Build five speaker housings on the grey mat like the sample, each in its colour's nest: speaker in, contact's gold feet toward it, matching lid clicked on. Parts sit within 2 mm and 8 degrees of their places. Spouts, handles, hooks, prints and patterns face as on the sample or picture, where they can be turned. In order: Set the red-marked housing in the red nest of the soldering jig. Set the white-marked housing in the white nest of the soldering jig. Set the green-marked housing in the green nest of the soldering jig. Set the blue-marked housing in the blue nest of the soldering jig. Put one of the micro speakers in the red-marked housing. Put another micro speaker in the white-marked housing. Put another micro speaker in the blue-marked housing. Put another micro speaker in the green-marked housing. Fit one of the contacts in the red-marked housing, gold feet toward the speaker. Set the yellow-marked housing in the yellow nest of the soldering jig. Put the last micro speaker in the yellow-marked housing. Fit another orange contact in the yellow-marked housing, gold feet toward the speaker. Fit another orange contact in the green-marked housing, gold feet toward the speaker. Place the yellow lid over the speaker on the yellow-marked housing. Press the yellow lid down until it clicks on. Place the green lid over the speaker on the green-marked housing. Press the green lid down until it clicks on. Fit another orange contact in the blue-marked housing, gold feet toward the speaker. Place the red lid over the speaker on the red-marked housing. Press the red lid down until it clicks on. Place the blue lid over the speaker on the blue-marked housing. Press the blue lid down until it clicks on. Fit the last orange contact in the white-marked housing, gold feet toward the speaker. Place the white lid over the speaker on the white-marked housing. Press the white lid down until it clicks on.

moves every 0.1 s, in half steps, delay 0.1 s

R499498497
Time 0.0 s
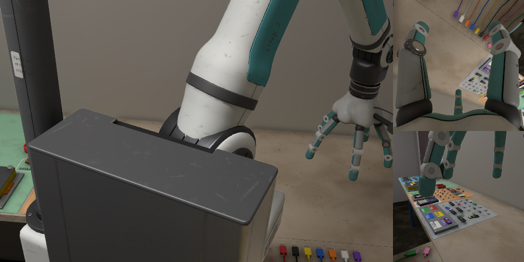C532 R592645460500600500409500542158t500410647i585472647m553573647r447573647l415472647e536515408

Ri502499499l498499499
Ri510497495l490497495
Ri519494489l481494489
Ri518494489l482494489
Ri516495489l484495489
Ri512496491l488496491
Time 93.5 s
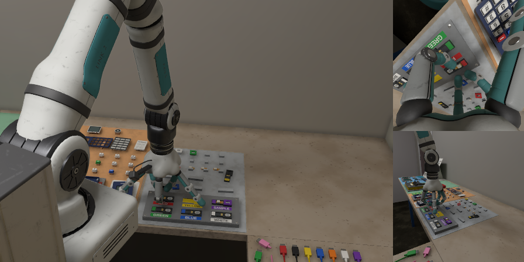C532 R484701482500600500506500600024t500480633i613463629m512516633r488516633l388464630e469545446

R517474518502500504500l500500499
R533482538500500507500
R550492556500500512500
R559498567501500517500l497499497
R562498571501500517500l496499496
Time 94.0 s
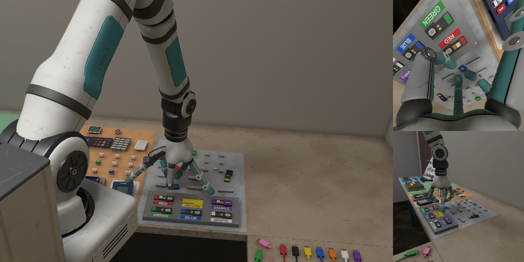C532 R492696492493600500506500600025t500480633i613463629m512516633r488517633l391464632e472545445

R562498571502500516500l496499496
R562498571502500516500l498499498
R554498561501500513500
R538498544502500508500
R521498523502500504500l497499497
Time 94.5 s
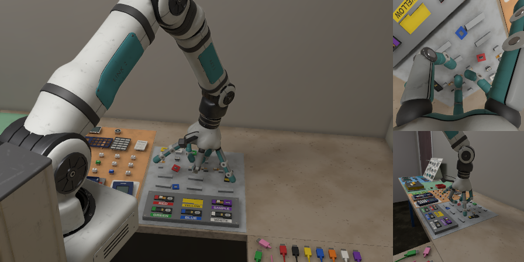C532 R508696511479598501506501600025t500480633i613463629m512516633r488517633l389464631e483558452

R507498507
R500498500502500501500
hold
hold
R501500498
hold
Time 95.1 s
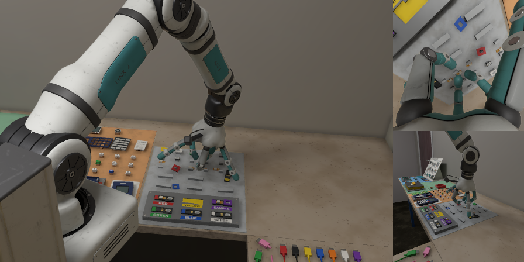C532 R509696513477597502506500600025t500480633i613463629m512516633r488517633l389464631e485561453

hold
hold
R490498522
R481498545
R477500554
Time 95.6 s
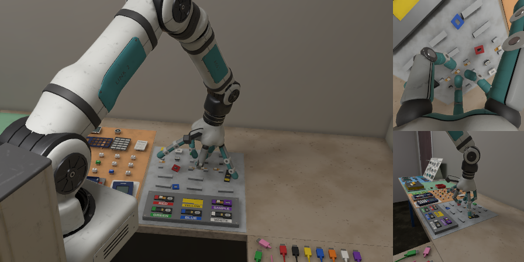C532 R508696516477597502506500600025t500480633i613463629m512516633r488517633l389464631e485562454

R480506549
R490518530
R497530508
R501528498
R499518497
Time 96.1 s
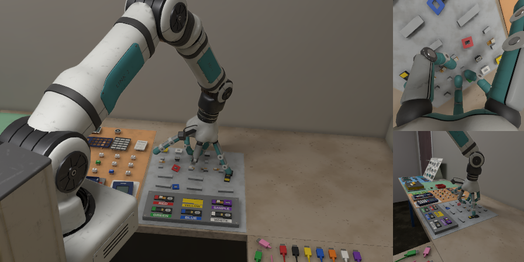C532 R505701525477597501506500600025t500480633i613463629m512516633r488517633l389464631e483569459

Rl498500499
Rl498500498
R505502496l498500498
R508502495l499501499
R512500496
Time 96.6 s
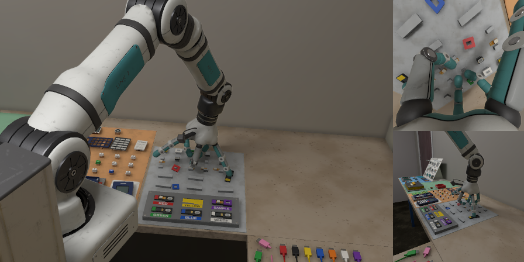C532 R505703525478598501506500600025t500480633i613463629m512516633r488517633l386463628e483571460

R517498496
R519500496l501501501
R517500496
R512500496
R509500497
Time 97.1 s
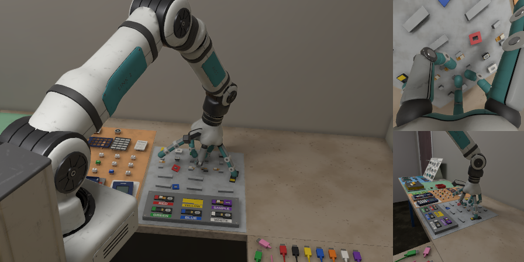C532 R509703525478598501506500600025t500480633i613463629m512516633r488517633l387463629e485572459

R507496497
R502492497
R501482498
R501474498l500500501
R499480497
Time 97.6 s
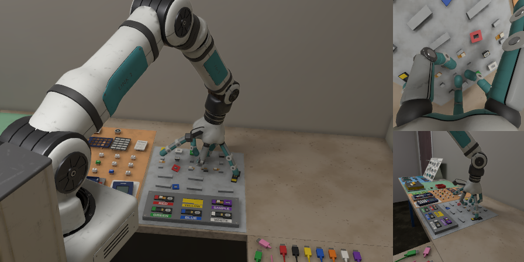C532 R510701525478597502506500600025t500480633i613463629m512516633r488517633l387464629e486571459

hold
hold
R501498498
R502498497500496500500
R513498494499482497500
R527498491500462493500l500500499
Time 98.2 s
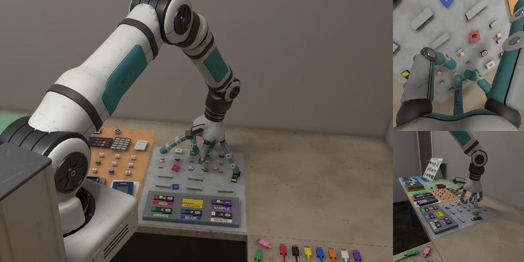C532 R510699525477597501505500600025t500480633i613463629m512516633r488517633l388464630e485570458

R547498485502434489500
R562500481504412486500
R566500478507404485500l499499499
R566500478510404488500l500500501
R569502478512404489500
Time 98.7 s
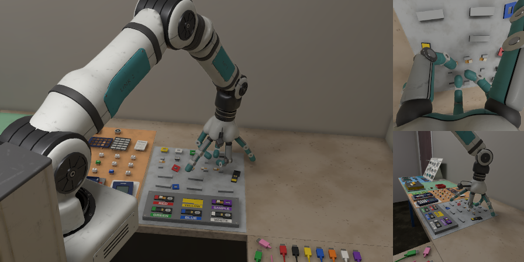C532 R523699521489599493444500583025t500480633i613464629m512516633r488517633l388464629e488572458

R566504478511406490500l500500501
R552504481510424492500
R535504487508448495500
R520500491506472499500
Rl498499498
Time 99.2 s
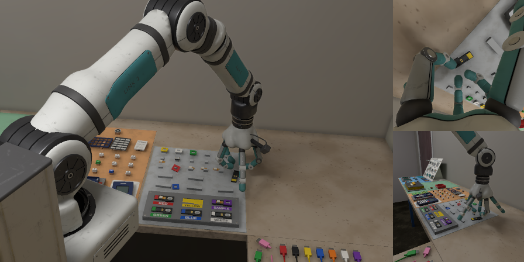C532 R539701516500600499403500523025t500480633i613464629m512516633r488517633l388464630e493572454

hold
hold
Rl500500499
hold
hold
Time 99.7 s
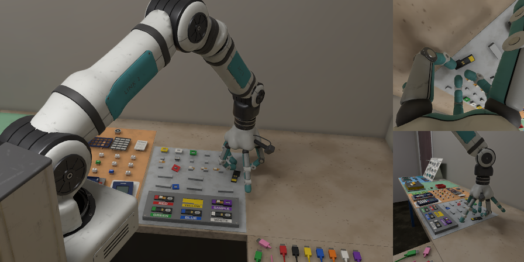C532 R540701516500600500402500519025t500480633i613464629m512516633r488517633l387463629e493571454

hold
Rl500500501
hold
Rl500500501
hold
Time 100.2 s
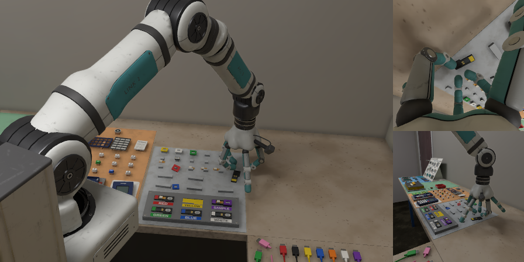C532 R540701516500600500402500519025t500480633i613464629m512516633r488517633l387463629e493571454

R497502498
R488510490500496500500l499500499
R478520483500492500500
R483522486
R494522494500498500500l498499498
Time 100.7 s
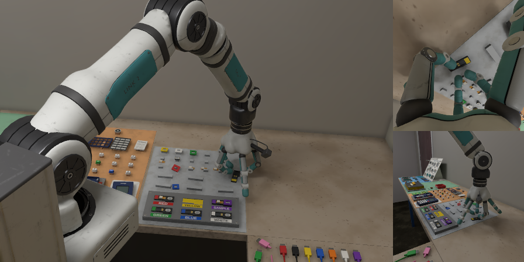C532 R537704514500600500401500515025t500480633i613464629m512516633r488517633l389464631e493571454

R499518497
R500512500
R498506499l499500499
hold
hold
R499502497t500503501m498497500r502497500
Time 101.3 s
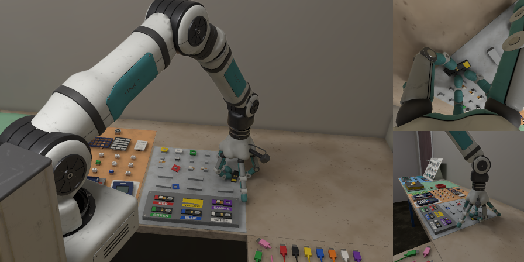C532 R537708514500600500401500515024t500480632i613464629m512516633r488517633l388464630e493573455

Rt500504501m497496500r503496500
R499502497t500504501m497496500r503496500
Rt500504501m500499500r503496500
Rt500499501r503496500
Rt500499500m499497498r501499499l499499499
R497504498t500500499i498501502l501500500
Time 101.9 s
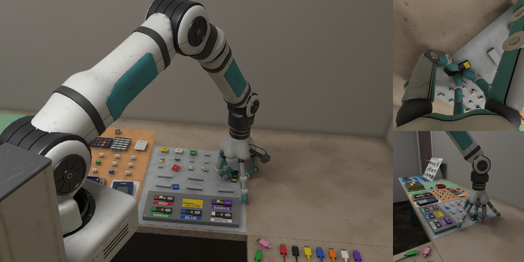C532 R537708514500600500401500515017t500485632i613464629m510515634r491513634l389464631e493574455

Ri497501503r500499498l501500501
Ri496501503m499498499
R499496497t500501501i496501504l503501503
R499490497l502501501
R499480497
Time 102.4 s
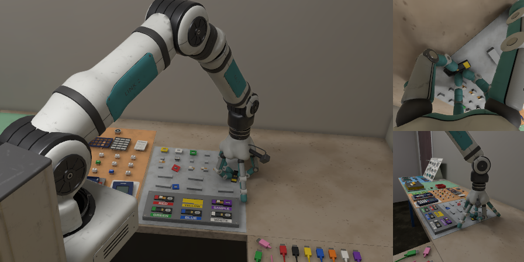C532 R537708514500600500401500515015t500484631i609465632m509513633r491512632l390464631e493574455

R496472495500502500500i499500500
R487468487500516500500t500501500i505498496m499499500r501499500l494498495
R487478487500518500500t500504500m497496500r503497500
Rt500505500r503497500
R499500497t500505500m497496500r503496500
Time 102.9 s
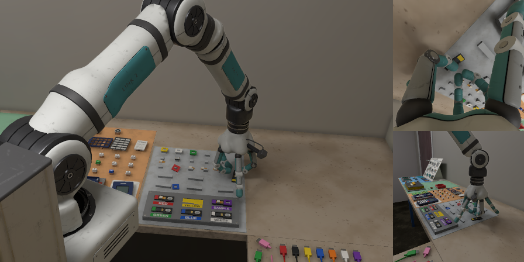C532 R535702512500600500403500523012t500486632i609464633m508511633r492511632l391465633e491568453

Rt500505500m497496500r503496500
Rt500505500m496496500r503496500
R499496497t500501500m498499500r502499500l498499498
R506494502500498500500t500494500m502504499r499504499
R518494509500494500500t500490500m504508499r496508499
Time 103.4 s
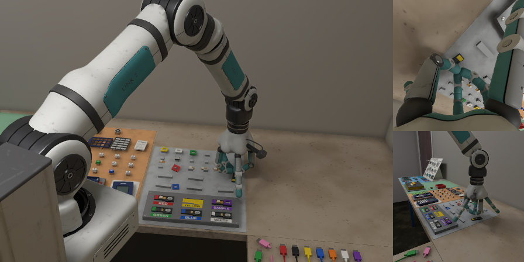C532 R535702512500600500403500523001t500493633i612464630m506507634r493507634l389464631e491568453

R523496512500494500500t500488500m506509499r495509499
R523496512500494500500t500492500m504507499
R518496509500494500500
hold
hold
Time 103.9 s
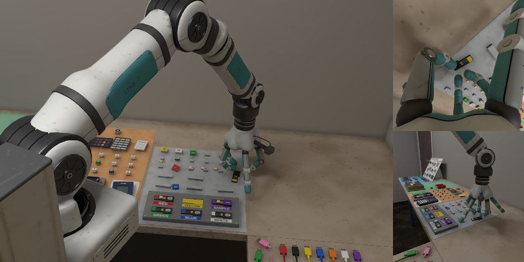C532 R540701515500600499402500518023t500480632i612463630m512516632r488516633l387463629e493571454

hold
hold
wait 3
R487510491503500499500
R476520485
R481522488
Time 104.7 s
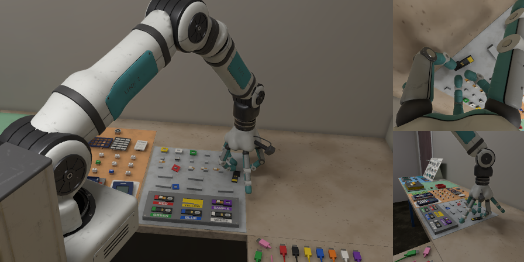C532 R539702515500600500402500518025t500480632i612463630m512517632r488516633l387463629e493571454

R493520496
R499518497
R499514497
hold
hold
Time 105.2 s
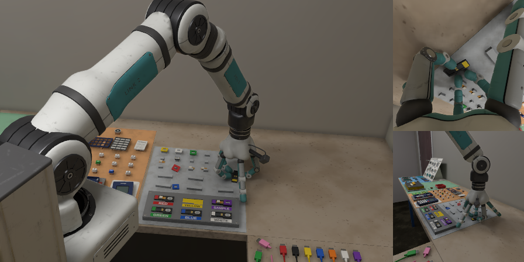C532 R537708513500600501402500518025t500480632i612463630m512517632r488516633l387463629e493573455

hold
Rt500503500m498497500r502497500
Rt500505500m498496500r503496500
Rm498496500r503496500
Rt500505500m497496500r503496500
Rt500505500m497496500r503496500
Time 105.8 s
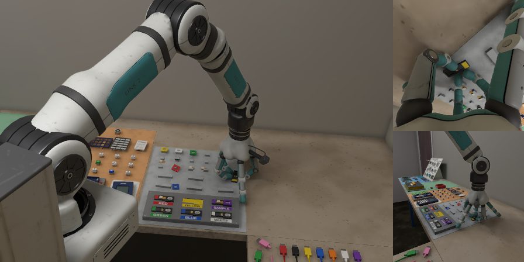C532 R537708513500600501402500518017t500484632i612463630m510514632r490513633l387463629e493573455

Rt500501499i501500499m500499499r501499498
Ri500501500l502501502
Ri499501501r500498497
Ri499500501l503501503
Rr499498500
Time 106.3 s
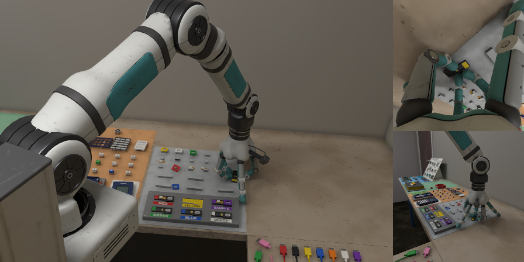C532 R537708513500600501402500518016t500484633i609465632m509513632r492513632l388464630e493573455

hold
hold
R501494498
R501486498
R501478498
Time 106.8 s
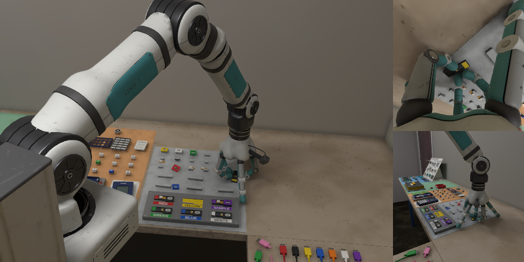C532 R537708513500600501402500518016t500484633i610464632m510513632r491513633l390464632e493573455

R498472496500504500500
R485470486500518500500
R471474472500536500500
R451484450500564500500
R433494431500588500500
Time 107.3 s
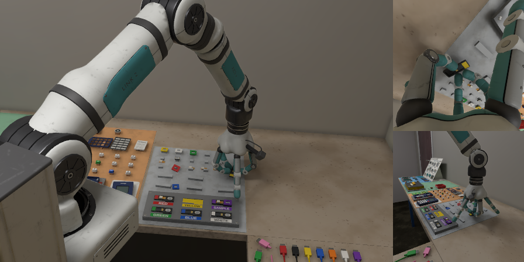C532 R534701510500600501405500531016t500484633i610464632m509513632r491513633l390464632e491566452

R424500425499598502500
R423502424499600502500
R426506424499602502500
R429510426500598500500
R442508442500576500500
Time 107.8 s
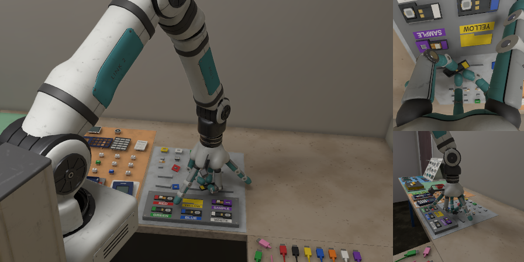C532 R514702491500600500465500594016t500484633i610464632m509513632r491513633l390464632e483552446

R461506461499550502500
R482504479499526502500
hold
hold
hold
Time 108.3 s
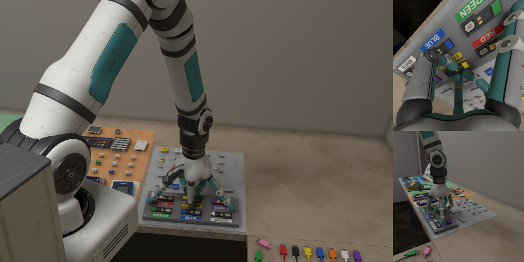C532 R505703482500600500506500600016t500484633i610464632m510513632r491513633l390464632e480549445

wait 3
R503502499
R503506499502498501500
R503506499
R502506497500498500500
R496502495
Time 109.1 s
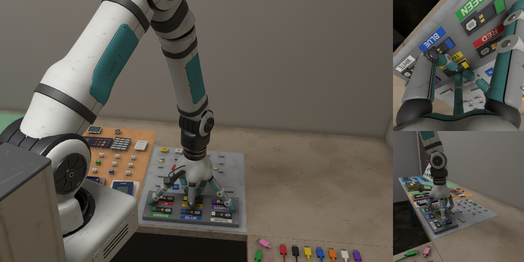C532 R505705483500600501505499600016t500484633i610464632m510513632r491513633l390464632e481550445

R493502493
R494502494
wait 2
Rm500499500r501499499
Rt500499500m500499500r501500500
Rm500501500r500501500
R499498497m501501500r499501500
Rt500498500m501501500
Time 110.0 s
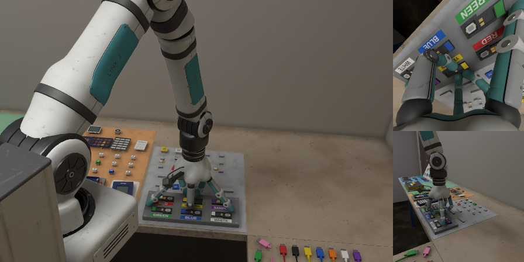C532 R505705482500600500505500600017t500483632i610464632m509514632r491513633l390464632e481550446

Rt500498500m502501500r498501500
Rt500498500m502502500r498502500
Ri501500499m501501500l499500499
Rt500499500i502500498l498499498
hold
Ri504499496r500501499l497499497
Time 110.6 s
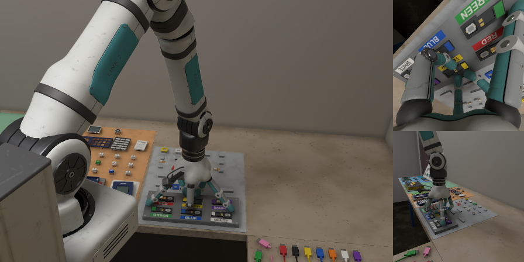C532 R504705482500600500505500600023t500480633i609465633m511516632r488516633l390464632e481550445

Ri504499496
Rl497499497
R499494497t500503500m498498500r502497500
R499486497t500501500i503499497m499499500r501499500l498500499
R497480508t500501500i504498496l498500498
R495480523500502500500
R491486547t500501499i502499498m500499499r501499499l501500500
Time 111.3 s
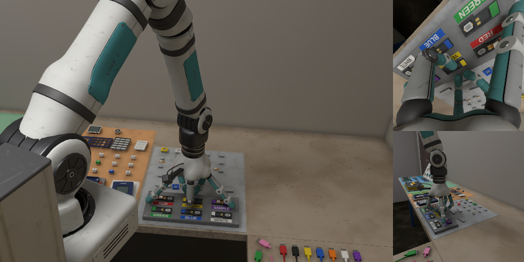C532 R504702483500600500505500600020t500482633i610465632m510514632r489515632l388464630e480548445

R486492570497504501500t500501500i503499497m499499500r501499500l499499499
R483496586497506501500t500501500i502499498l500499500
R481498592497506501500i501500499l502500502
R482498591497504501500t500501500i503499497l499500500
R480498590497504501500i502500498r500499500l501501501
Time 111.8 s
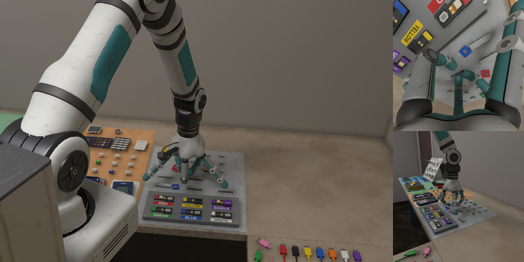C532 R500701505500600498509502600018t500483632i610464632m510514632r490514632l389463630e475554452

R480498590497506501500i504499496l499500499
R482498591l499500499
R486498577500504500500
R489498555500504500500
R495498530l497499497
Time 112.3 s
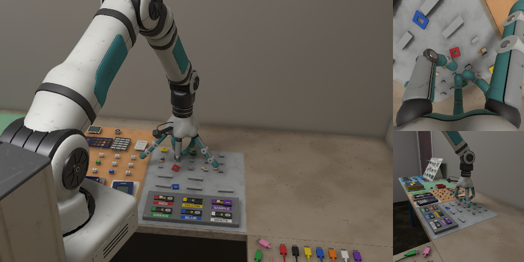C532 R495701528499600495514505599017t500484632i610464632m510514632r490513632l389464631e471565462

R498498511
hold
hold
hold
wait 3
R495508504500502500500
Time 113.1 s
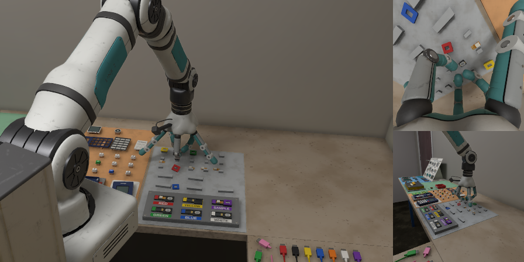C532 R495701531499600495514505599017t500484632i610464632m510514632r490513632l389464631e471568464

R491518511500504500500
R492520509
R496514502
R499512497
R501510498
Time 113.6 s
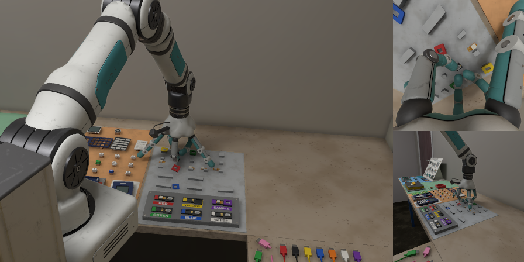C532 R493705532499600495516505599017t500484632i610464632m510514632r490513632l389464631e470571466

R501504498
hold
hold
Rt500503500i503499497m498497500r502498500l499499498
Rt500505500m497496500r503496500
hold
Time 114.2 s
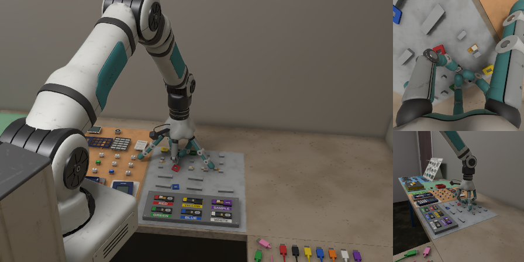C532 R493707532499600495516505599016t500484632i610464632m509513632r490513632l389464631e470572466

Rt500505500i502499498m497496500r503496500
Rt500501500m500499500r501500500
Rt500501498i501500499m499499498r501499498l497500498
Rt500501498i499500500l498500498
Ri499500501l499500499
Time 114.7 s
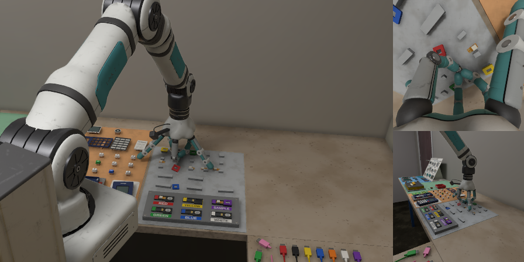C532 R493706532499600495516505599010t500487633i611464631m508510633r492511633l391464633e470572466

Rm499499499r501499499
Rl503501502
hold
R501494498
R501486498
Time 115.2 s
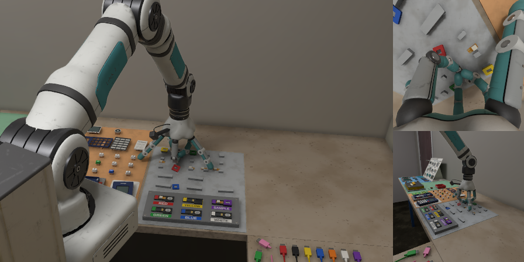C532 R493707532499600495516505599010t500487633i609464632m508511633r492511633l393465634e470572466

R503476488
R508468472
R517472447502498501500
R528484420503496499500
R533496405503496499500
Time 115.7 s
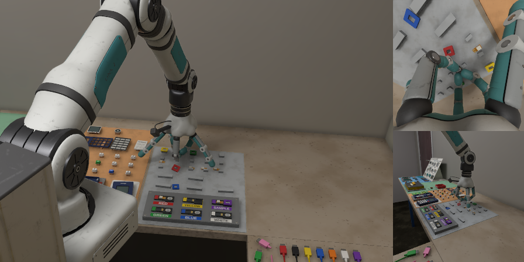C532 R495701527499600496515504599010t500487633i610464632m508511633r492511633l393465634e471565462

R533500400502494501500
R533502400503494499500
R533502400503496499500
R532504399503496499500
R533506400503494499500
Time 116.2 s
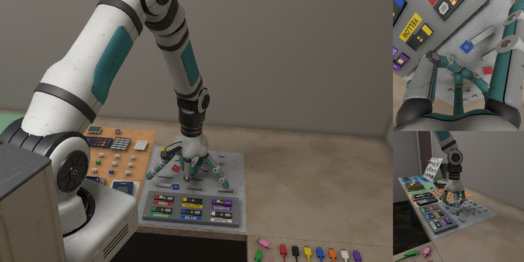C532 R504701501500600499510501599010t500487633i610464632m508511633r492511633l393465634e477554451

R529506414
R519504436500496500500
R509502463
hold
R502500497
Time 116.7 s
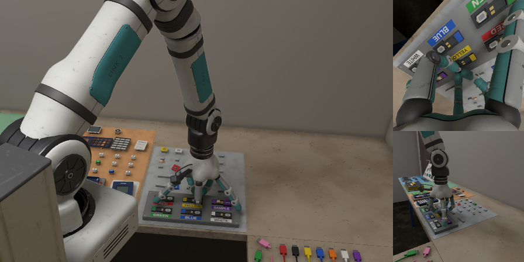C532 R510703481500600501506500600010t500487633i610464632m508511633r492511633l393465634e483549443

hold
hold
hold
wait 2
R497500498
R496504500
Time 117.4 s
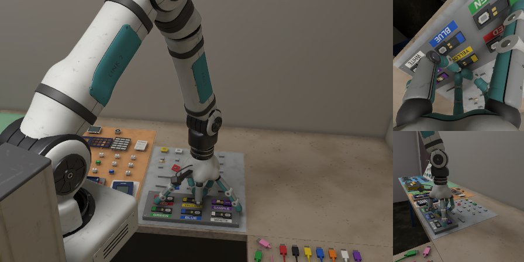C532 R510703481500600500506500600010t500487633i610464632m508511633r492511633l393465634e483549443

R497506498
R499506497
R502502497
R505500496
hold
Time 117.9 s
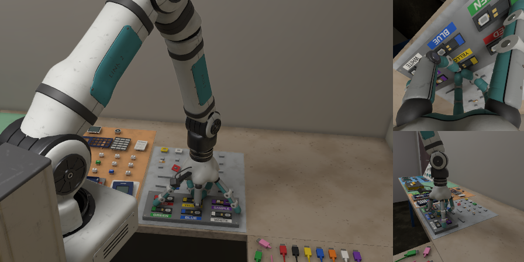C532 R510704481500600500506500600010t500487633i610464632m508511633r492511633l393465634e483550444

R502498497
hold
hold
Rm499500499r500499499l500500501
Rt500501500m499500500r500499500
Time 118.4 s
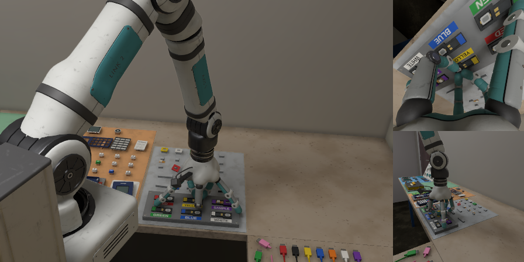C532 R510704481500600500506500600010t500488632i610464632m508511633r492511633l393465634e484550444

Rt500499500m501500500r500501500l501500500
Rm501500500r500501500l499500498
Rt500498500m501501500r499501500
Rt500498500r499501500l498499498
Rt500497500m502503500r498502500l497499497
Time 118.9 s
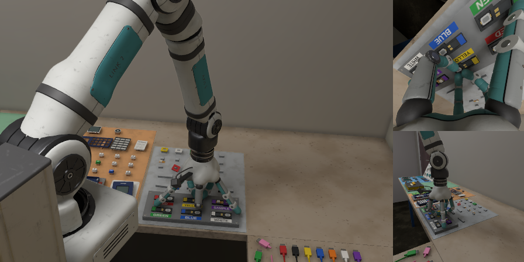C532 R510704481500600500506500600012t500486632i610464632m509512633r492512633l395466636e484550444

Rt500497500i501500499l496499496
hold
hold
hold
hold
R499490497i504499496m499499500r500499500l492497492
